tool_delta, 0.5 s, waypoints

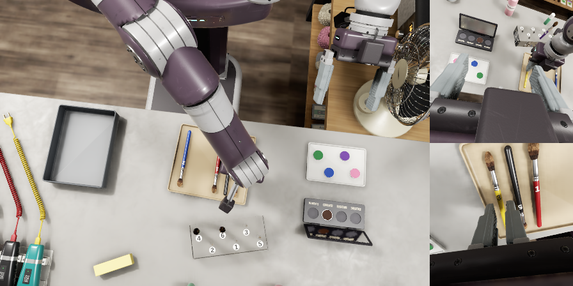R 62 871 130, 2 99 14, -97 -1 24, 17. L 246 638 225, -14 61 -78, -99 -11 9, 94. Camera 913, 0 98 22, 100 0 0

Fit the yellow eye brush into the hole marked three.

R498499524500500500500 L500500500
